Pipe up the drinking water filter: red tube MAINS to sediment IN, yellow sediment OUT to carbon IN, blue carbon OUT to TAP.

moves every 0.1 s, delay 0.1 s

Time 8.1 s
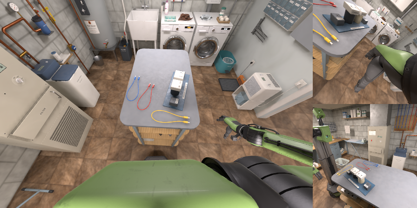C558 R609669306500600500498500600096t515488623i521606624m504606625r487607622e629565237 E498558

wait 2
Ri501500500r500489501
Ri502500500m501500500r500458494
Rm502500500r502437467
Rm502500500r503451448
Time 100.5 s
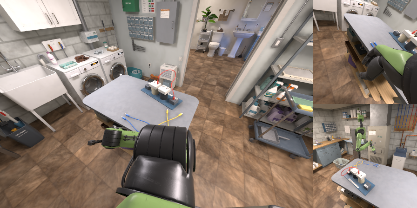C544 R442650322481597488486510599028t515525624i523568626m507569625r490540566e522632312 E423544

B541497442
B537497450
B533497455
B529498461
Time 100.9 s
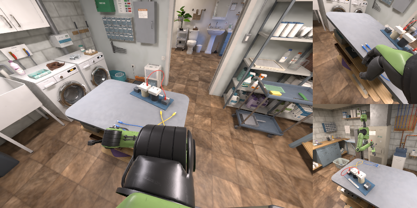C544 R442650322481597488486510599028t515525624i523568626m507569625r490540566e522632312 E423544

B525498470
B521498476
R500499499 B516499482
B510499489
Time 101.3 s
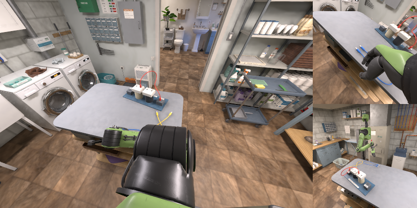C544 R442650322481597488486510599028t515525624i523568626m507569625r490540566e522632312 E423544

B505499494
hold
hold
R500500500
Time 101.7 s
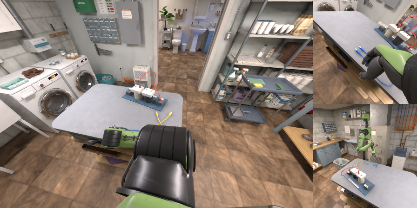C544 R442650322481597487486510599028t515525624i523568626m507569625r490540566e522632312 E423544

hold
hold
hold
hold
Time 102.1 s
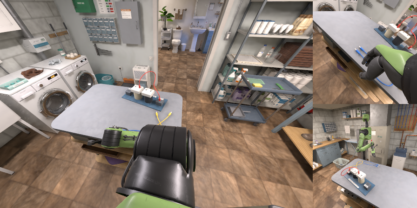C544 R442650322481597487486510599028t515525624i523568626m507569625r490540566e521632312 E423544

hold
hold
B502500500
B508500498
B517500497
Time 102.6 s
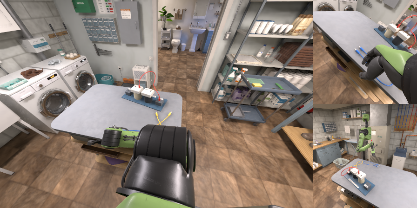C544 R441650322481597488486510599028t515525624i523568626m507569625r490540566e521632312 E423544

B526500498
B535500500
B544501498
B552501496
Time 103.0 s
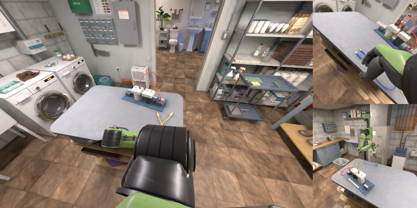C544 R441649322480597488486510599028t515525624i523568626m507569625r490540566e521632312 E423544

B557501493
B562501489
B566501487
B570500485
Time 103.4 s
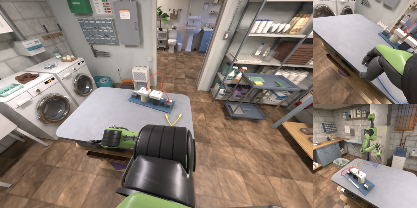C544 R441650322481597488486510599028t515525624i523568626m507569625r490540566e518632313 E423544

B571500484
B570500484
B569500484
B566500483
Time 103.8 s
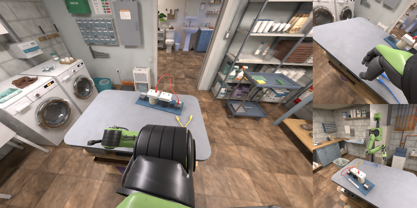C544 R442650322481597488486510599028t515525624i523568626m507569625r490540566e522632312 E423544

B562500484
B556500485
B551500486
B543500488
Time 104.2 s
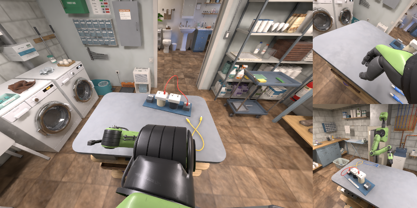C544 R442650322481597487486510599028t515525624i523568626m507569625r490540566e522632312 E423544

B535500491
B526500493
B517500495
hold
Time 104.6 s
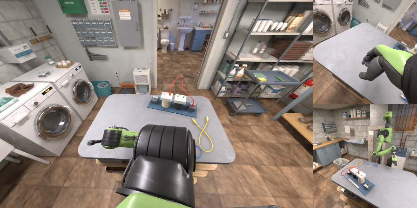C544 R442650322481597487486510599028t515525624i523568626m507569625r490540566e522632312 E423544

B501501495
B499501487
B500501476
B500501467
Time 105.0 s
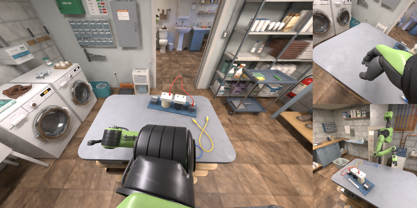C544 R441649322481597488486510599028t515525624i523568626m507569625r490540566e521632312 E423544

B500501458
R501500500 B500501449
B500501440
B500501434
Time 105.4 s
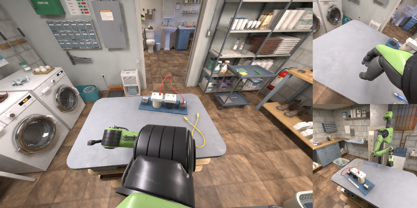C544 R442650322481597488486510599028t515525624i523568626m507569625r490540566e522632312 E423544

B500501429
R500500500 B501501424
B501501421
B500501418
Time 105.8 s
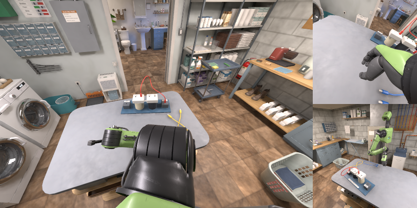C544 R442650322481597488486510599028t515525624i523568626m507569625r490540566e522632312 E423544

B500501418
B500501419
B500501421
R500500500 B500501424
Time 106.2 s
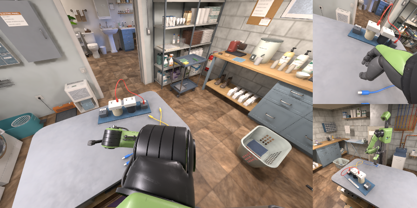C544 R442650322481597488486510599028t515525624i523568626m507569625r490540566e522632312 E423544

B501501429
B501501433
B501501440
B501501448
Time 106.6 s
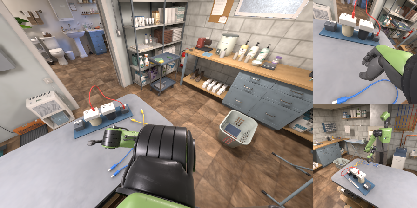C544 R442650322481597488486510599028t515525624i523568626m507569625r490540566e524632312 E423544

B501501457
R499500500 B500501465
B500501475
B501501486
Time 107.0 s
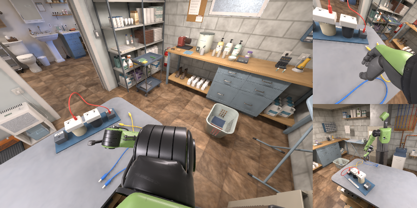C544 R442650322481597488486510599028t515525624i523568626m507569625r490540566e522632312 E423544

R499499499
hold
hold
hold
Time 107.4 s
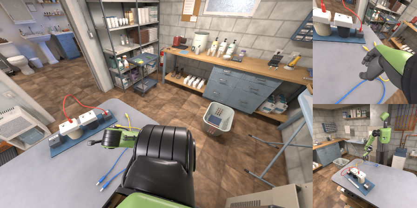C544 R442650322481597487486510599028t515525624i523568626m507569625r490540566e522632312 E423544

R496503509501501499500t500502500i500498500m500499500 B500500500
R490508519502502498500t500504500r500500499
R484513533504504496500t501511498i500494499m499495499r500500498
R481516544505505495500t499500500i501500500m500499500r501500500
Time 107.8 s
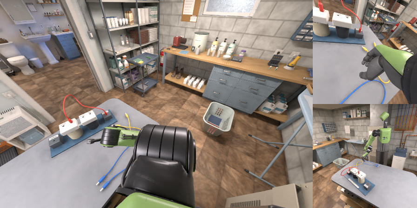C544 R440650325482598489487509599026t515526624i523567626m507568625r490540566e519631314 E423544

R481516553505506495500t500497500r500500501
R485514557505507495500m500501501r500500501
R489511557505507495500i500501500
R493509555505507495500
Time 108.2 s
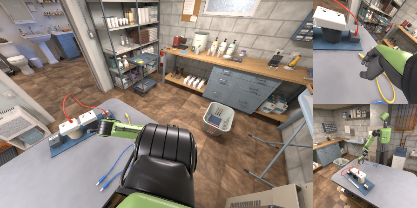C544 R433657344488599496495504600023t515528624i524566626m507567625r490540566e511628320 E423544

R496506545504506497500
R499503531503505498500
R501500516
hold
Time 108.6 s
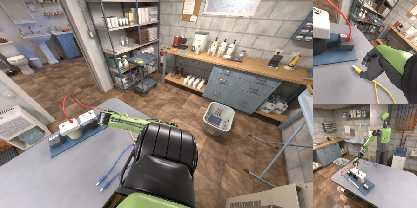C544 R430661366495600502505498600024t515527624i524567625m506567625r490540566e504624326 E423544

hold
hold
R500505501500500501500
R500511501500500502500
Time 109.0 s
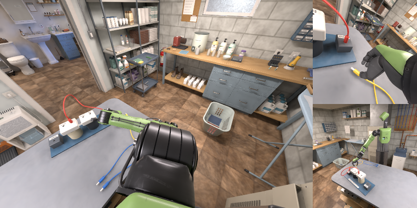C544 R430661368495600503506498600024t515527624i524567625m506567625r490540566e504624327 E423544

R501517500499500502500
R502519499498499501500
R502518499
R502516500498500501500
